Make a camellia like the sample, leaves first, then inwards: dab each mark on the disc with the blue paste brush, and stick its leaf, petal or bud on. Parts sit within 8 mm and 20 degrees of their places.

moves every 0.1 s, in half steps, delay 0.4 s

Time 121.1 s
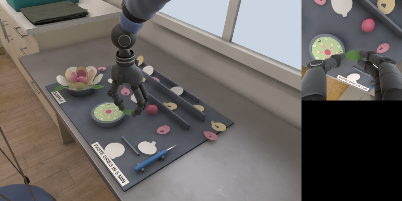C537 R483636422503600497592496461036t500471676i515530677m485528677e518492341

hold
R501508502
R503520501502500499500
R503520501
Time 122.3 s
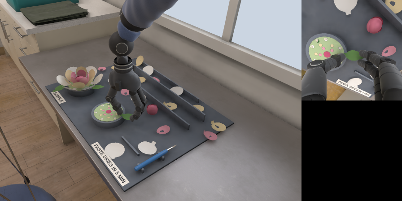C537 R482642423503600498593496463036t500471676i515530677m485528677e518495343

hold
hold
R498498501
hold
hold
hold
R497498499
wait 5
R497500499
hold
hold
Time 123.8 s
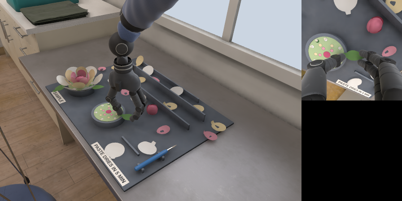C537 R482642423503600498593496463036t500471676i515530677m485528677e518495343

hold
R497498499
R497496499
hold
hold
Rt500499500
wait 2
R496498502t500501500i500499500m500499500
hold
R494496500
R494496500t500499501i500500501m500501501
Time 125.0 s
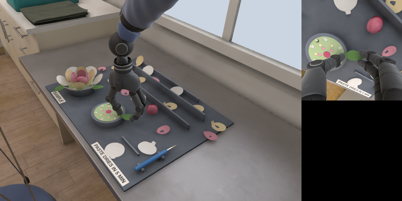C537 R482642423503600498593496463037t500470676i515530677m485528677e518495343

Rt500498501m500503501
R496498502i500501501
Rt500498500m500502500
Rt500498500
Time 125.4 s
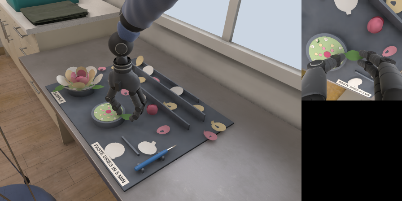C537 R481642423503600498593496463036t500470676i515530677m485528678e518495343

R497498499t500498500
hold
hold
Rt500499500
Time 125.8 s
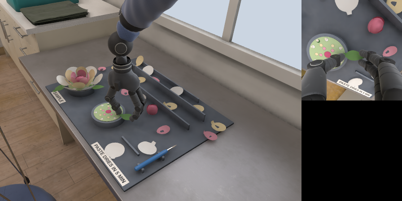C537 R481642423503600498593497463040t500468676i515531678m485531678e519495343

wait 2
Rt500492500i500506500m500506500
Rt500491500
Rt500492500
Rt500495501
hold
Rt500499501
hold
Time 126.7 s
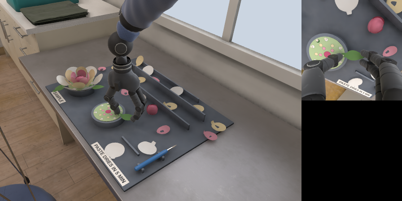C537 R481642423503600498593496463052t500461676i515536678m485535678e518495343

Rt500501500
hold
Rt500502500
hold
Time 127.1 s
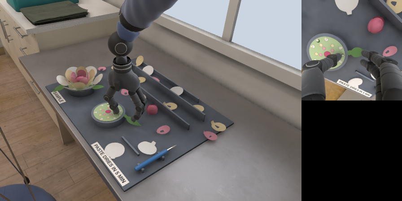C537 R481642423503600498593497463055t500459677i515537678m485537678e518495343

R497496499t500503500
R497492499t500503499
R498484501
R498478501
R504476498498512501500i500499500m500499500
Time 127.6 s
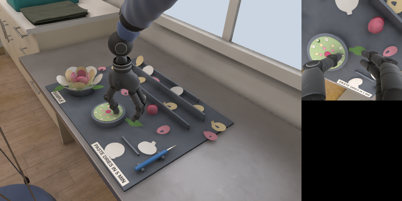C537 R481642423503600498593497463055t500459677i515537678m485537678e518495343

R516480491496532500500t500504500i500496499m500497499
R528486489492552497500t500503501i500496500m500496500
R534490484490564496500t500504501i500495500m500495500
R539492484489570494500t500505500i500495500m500495500
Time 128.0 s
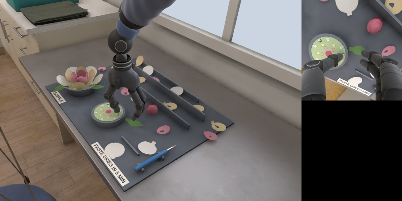C537 R481640423503600498593497463052t500462676i515537678m485537678e518494342

R541494483488572492500t500506500i500495500m500495500e505498511
R538498482488570492500t500506500i500495500m500495500e505498517
R533498485490564491500t500501500i500499500m500499500
R526498489492552490500t500504499i500497499m500497499
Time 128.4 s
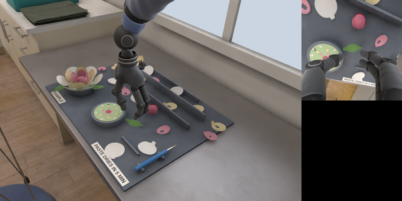C537 R487636421503600493575493434045t500466677i515533678m485533678e519493342

R520500492493536492500t500501500i500498500m500498500
R510500494496522495500t500504499i500498500m500498500
R505500496498512496500t500504499i500498500m500498500
Rt500499500i500499500m500499500
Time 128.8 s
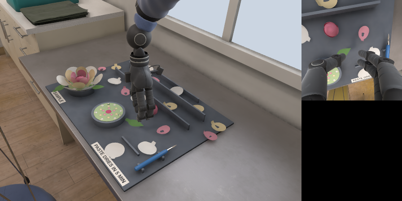C537 R495636417502599483533484407033t500472677i515528678m485528678e519493345

hold
hold
hold
R498506501
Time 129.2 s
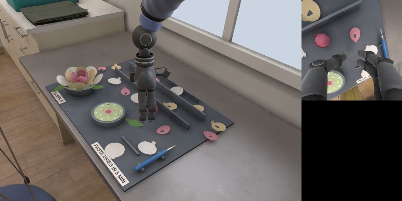C537 R499637416503598480514480403028t500475676i515526678m485526678e519493346

R498516501497502499500
R497526499
R497532499500500500500
R497534497
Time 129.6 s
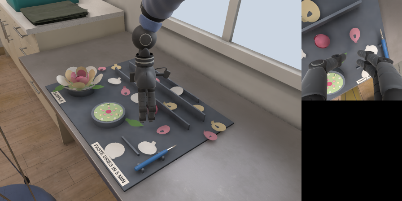C537 R499637416503598480514479403030t500473676i515525678m485525678e520494346

R497528497
R498516501
R496508500
R493502492
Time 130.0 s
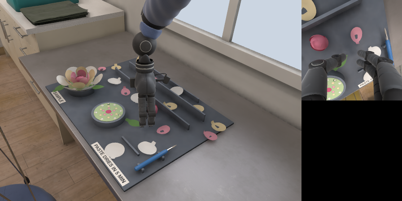C537 R499643416503598479513478403030t500473676i515525678m485525678e520497349

R488498486
R486496482
R487498484
R487498484
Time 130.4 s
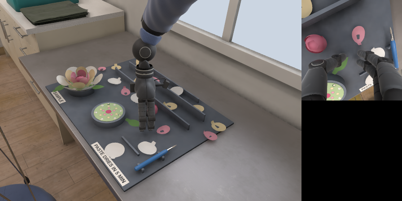C537 R499647416503598479513479403030t500473676i515525678m485525678e519499350

R487496484
R487496484
R485498485
R485498485
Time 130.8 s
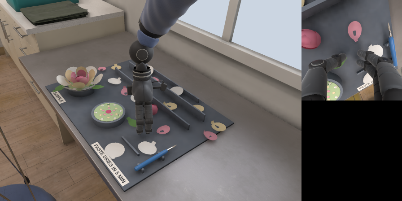C537 R496647412503598479513479403030t500473676i515525678m485525678e519498348

R486496482
R486496482
R487498484
R488498486
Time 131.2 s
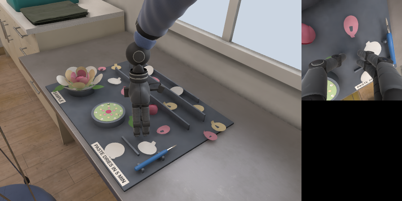C537 R494647409503598479513479403030t500473676i515525678m485525678e518498345

R488496486
R492496490
hold
hold
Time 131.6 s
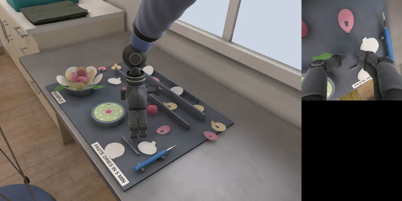C537 R492647405503598479513479403030t500473676i515525678m485525678e518497343

R497494499
R497488499
R498474501
R499466507502500499500t500495500i500505500m500505500
R492470529509502501500e501482493
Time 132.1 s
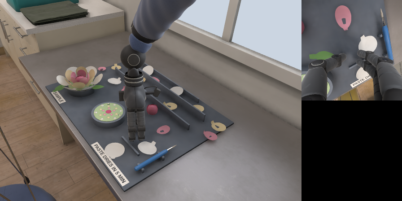C537 R491647404503598479513479403030t500473676i515525678m485525678e518497341

R486480551515504500500
R481490564520506501500t500493500i500508500m500507500
R479496560520506502500t500496500i500505500m500505500
R485500547516506502500t500493500i500507500m500507500
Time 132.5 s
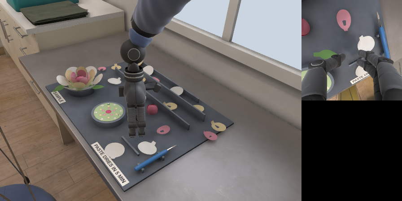C537 R491642405503598480513480403034t500470676i515527678m485527678e517495340

R490500534512504502500t500496500
R493500520507502501500
R495500509
R496498502502500499500
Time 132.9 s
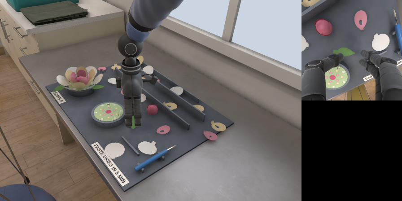C537 R487641418501600493509493401047t500464676i515534678m485534678e518494340

hold
hold
hold
R500506504
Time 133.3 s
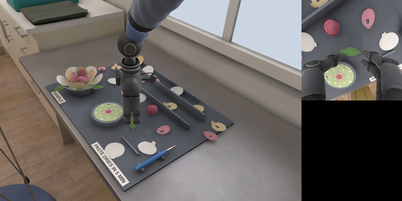C537 R486642422500600497508497400054t500461676i515538678m485538678e518494340

R503516507501500502500
R502520506
R499520503
R496518500
R497514499
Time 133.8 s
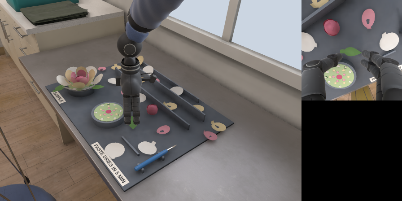C537 R487642422500600498508497400055t500461676i515538678m485538678e518495340

R497508499
R497504499
hold
hold
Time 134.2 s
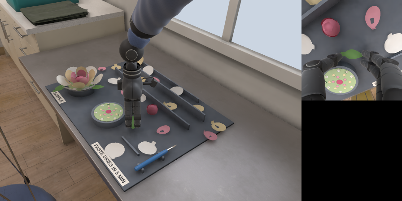C537 R487647423499600498508498400055t500461676i515538678m485538678e518497342

Rt500504500i500496500m500496500
Rt500510500i500495500m500490500
Rt500505500i500495500m500495500
Rt500505500i500495500m500495500
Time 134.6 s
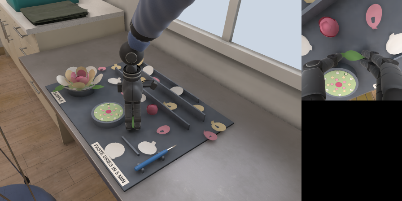C537 R487649423500600498508498400055t500461676i515538678m485538678e518498342

Rt500499500i500495500m500497500
Rt500501500i500499500m500500501
Rt500503499i500499499m500499499
Rt500504499m500499499
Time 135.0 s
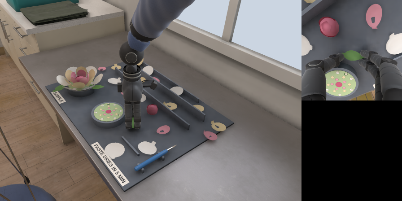C537 R487649423500600498508498400043t500467677i515534678m485531678e518498342

hold
hold
hold
R496496502
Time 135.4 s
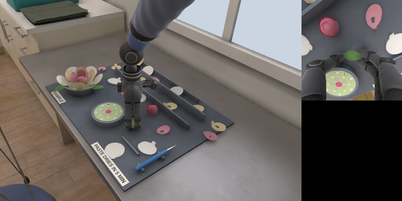C537 R487649423500600498508498400041t500467677i515531678m485530678e518498342

R496492502
R498488501t500502500i500499500m500499500
R497484499
R497476499
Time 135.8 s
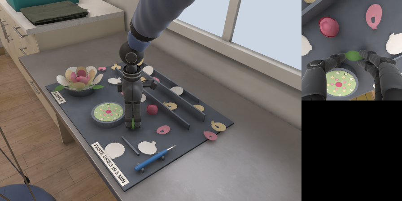C537 R487649423500600498508498400037t500470676i515530677m485529677e518498342

R497468499
R499458498
R497452499
R498452501
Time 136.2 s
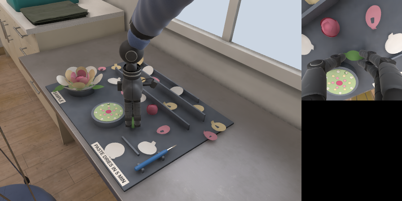C537 R487647423500600498508498400036t500471676i515530677m485529677e518497342

R498454501m500498500
R498470501
hold
hold
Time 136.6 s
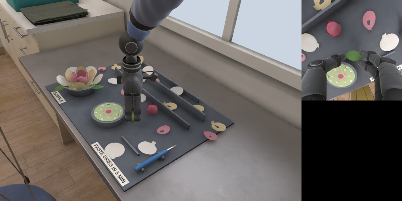C537 R487639423500600498508498400036t500471676i515530677m485529677e518493339

hold
R493496499499480498500
R487496499501458497500t500501500m500499500e501494502
R481498501499440498500
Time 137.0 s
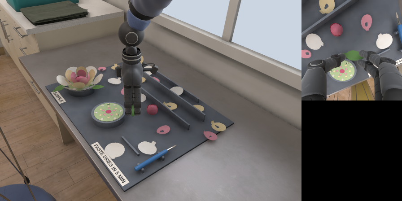C537 R487633423500600498508498400036t500471676i515530677m485528677e517491337

R481502501499428498500
R481506501498422496500
R481506501498422496500
R481506501497430497500
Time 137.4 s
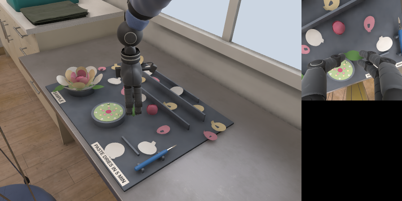C537 R486634423501600498522498403036t500471676i515530677m485528678e518491338

R483506500497440499500
R486504502497452499500
R489502500497466499500
R493502499499482498500e503494503
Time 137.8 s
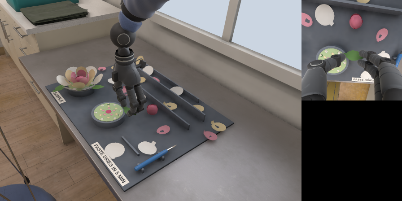C537 R483635423503600498565497424036t500471676i515530677m485528678e518493340

R496500500500492500500
R498498501500498500500
hold
hold
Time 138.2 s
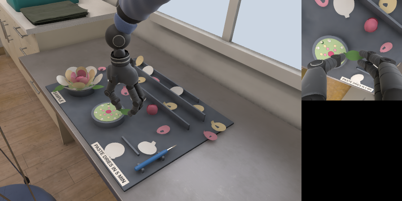C537 R480636423505600498591495459036t500471676i515530677m485528678e518494342

hold
R500508496501500502500
R502518495500500504500
R502518495
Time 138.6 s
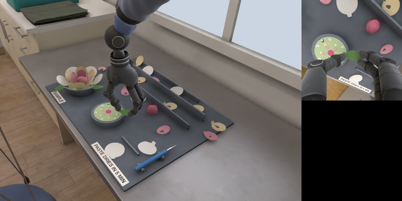C537 R480637423505600498592495462036t500471676i515530677m485528678e519494343

R499512498
R497506499
R498502501
hold
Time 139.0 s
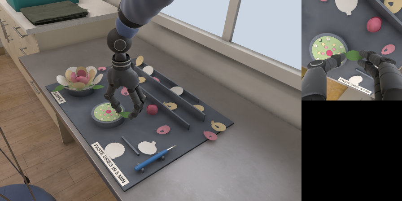C537 R481640423503600498592496462036t500471676i515530677m485528678e519494343

hold
hold
R496498500
hold
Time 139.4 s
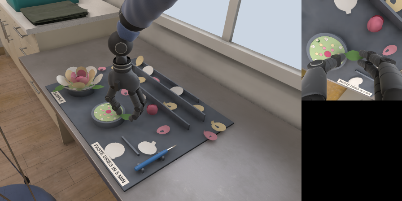C537 R481641423503600498592496462036t500471676i515530677m485528678e519495343

hold
hold
hold
R497498499
hold
hold
R498498501
hold
hold
hold
hold
hold
hold
hold
hold
R497498499
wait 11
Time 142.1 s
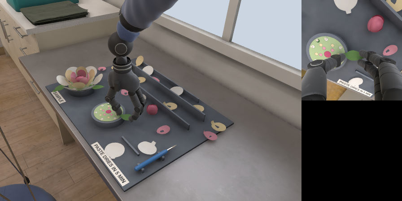C537 R481642422503600498592497462036t500471676i515530677m485528678e519495343

R497496499
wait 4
R496496502
R494496502t500500499m500501500
Rt500499500i500500501
R494498500t500498500m500502500
Rt500497501i500501501m500502501
hold
hold
Rm500501500
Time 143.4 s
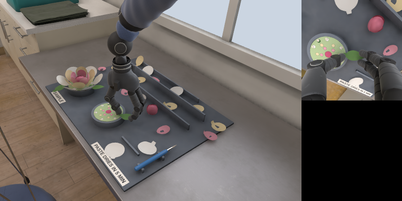C537 R481642423503600498592496462036t500471676i515530677m485529678e519495343

Rt500499500
hold
hold
hold
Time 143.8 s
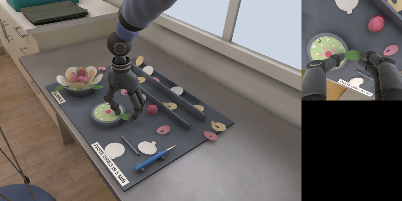C537 R480642423503600498592496462040t500468676i515531678m485531678e519495344

R497494499
hold
Rt500496500i500504500m500503500
hold
Rt500497500
hold
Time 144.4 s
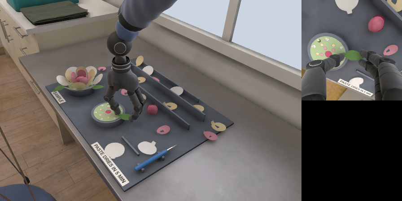C537 R480641423503600498592496462041t500467677i515531678m485531678e519495344

R496496502t500498500i500502500m500503500
hold
hold
hold
hold
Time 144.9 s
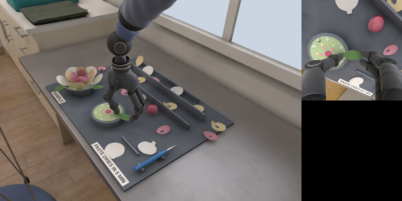C537 R480641423503600498592496462048t500464677i515534678m485534678e519495343

hold
R503502497507498512500t500497500i500503500m500503500
R509506494512498523500t500496500i500504500
R512506493512498523500t500494500i500506500m500505500
R509504496509500516500t500496500
R506502498506500509500
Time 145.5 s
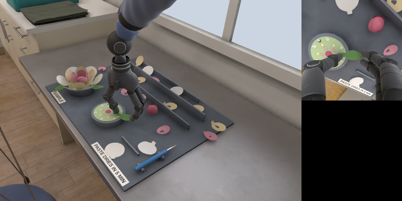C537 R480641423503600498592496462052t500462677i515536678m485537678e519495344

R502500499
R500500500
R501500497
hold
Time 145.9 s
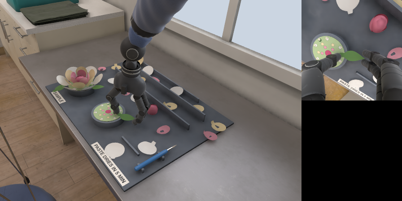C537 R482643422488599504592512463062t500457677i515541678m485541678e517492336

hold
R499498498
hold
hold
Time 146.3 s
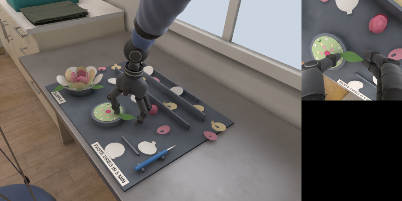C537 R483644422487599505592514463063t500456677i515542678m485542678e517491335

hold
hold
R500498500
R502498499502500504500
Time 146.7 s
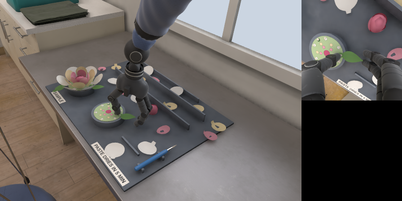C537 R483644422487599505592514463063t500456677i515542678m485542678e516491334

R504500498
R504500498502500504500
hold
hold
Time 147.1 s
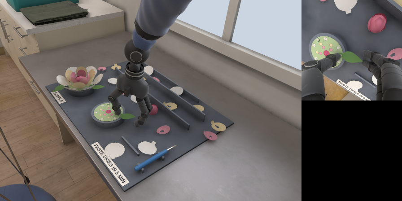C537 R483644422487599505592514463063t500456677i515542678m485542678e516491334

hold
hold
hold
hold
